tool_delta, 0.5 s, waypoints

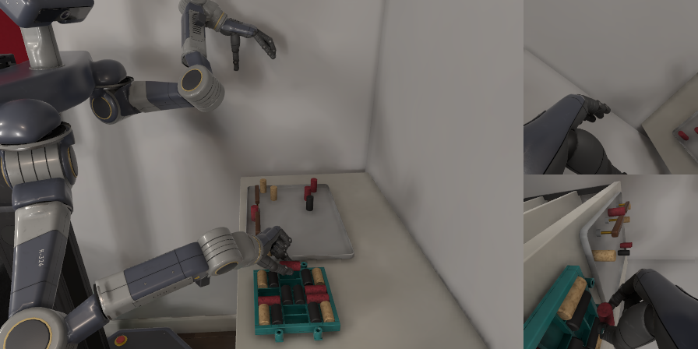R 47 558 648, 71 70 8, -3 -9 100, 9, tips 15 30 124, 15 62 126, 7 45 64, -10 42 58, -22 41 52. L -27 183 1130, 31 95 10, -95 30 8, 96, tips 15 12 123, 21 -106 124, 4 -106 125, -13 -107 122, -28 -104 102. Base. Camera 1471, -1 45 89, 100 2 0

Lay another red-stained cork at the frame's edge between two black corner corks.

R510499513500500500502t500498500i500502500m500500500r500500500l501499501 L500500500499500500500 B499501500
